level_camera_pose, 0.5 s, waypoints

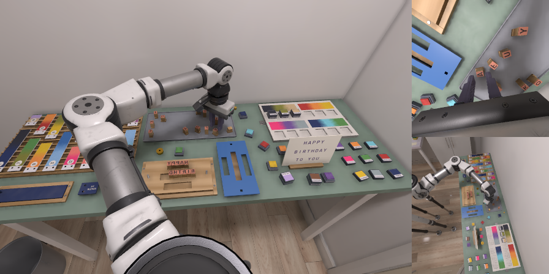R 40 519 530, 0 100 0, -79 0 61, 25. Base. Head -13 48. Camera 571, 0 74 67, 100 0 0
R510630382500600500421500561025 B500500500 E500500

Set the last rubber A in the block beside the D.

R510635383500600500421500561025 B499500500
